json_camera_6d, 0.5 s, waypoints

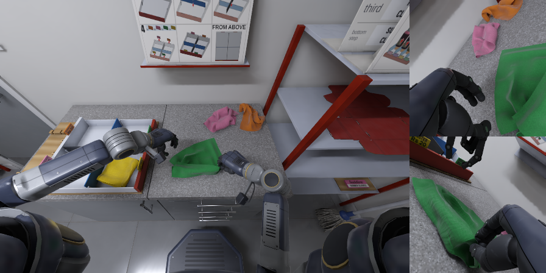R 73 129 636, -26 35 90, -63 -77 11, 0, tips 16 46 121, 17 57 125, 5 48 122, -10 43 56, -22 41 51. L -144 53 625, 5 54 84, -51 74 -44, 30, tips 15 -24 124, 24 -69 125, 6 -69 125, -10 -40 66, -21 -39 59. Base. Head 0 52. Camera 635, 0 -61 -79
{"right": {"position": [0.073, 0.129, 0.636], "rotation": [-0.734, 0.536, -0.418, -0.628, -0.770, 0.115], "gripper": 0.000, "thumb": [0.016, 0.046, 0.121], "index": [0.017, 0.057, 0.125], "middle": [0.005, 0.048, 0.122], "ring": [-0.010, 0.043, 0.056], "little": [-0.022, 0.041, 0.051]}, "left": {"position": [-0.144, 0.053, 0.625], "rotation": [0.859, 0.403, -0.315, -0.508, 0.739, -0.442], "gripper": 0.030, "thumb": [0.015, -0.024, 0.124], "index": [0.024, -0.069, 0.125], "middle": [0.006, -0.069, 0.125], "ring": [-0.010, -0.040, 0.066], "little": [-0.021, -0.039, 0.059]}, "base": [0.000, 0.000, 0.000], "head": [0.000, 0.908]}

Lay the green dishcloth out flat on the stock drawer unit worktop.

{"right": {"position": [0.091, 0.134, 0.622], "rotation": [-0.703, 0.559, -0.439, -0.658, -0.746, 0.102], "gripper": 0.000, "thumb": [0.020, 0.072, 0.106], "index": [0.020, 0.039, 0.117], "middle": [0.005, 0.038, 0.116], "ring": [-0.010, 0.043, 0.056], "little": [-0.021, 0.041, 0.051]}, "left": {"position": [-0.148, 0.056, 0.634], "rotation": [0.973, 0.182, -0.143, -0.231, 0.807, -0.544], "gripper": 0.030, "thumb": [0.015, -0.024, 0.124], "index": [0.024, -0.069, 0.125], "middle": [0.006, -0.069, 0.125], "ring": [-0.010, -0.041, 0.065], "little": [-0.020, -0.039, 0.060]}, "base": [0.000, 0.000, 0.000], "head": [-0.001, 0.907]}
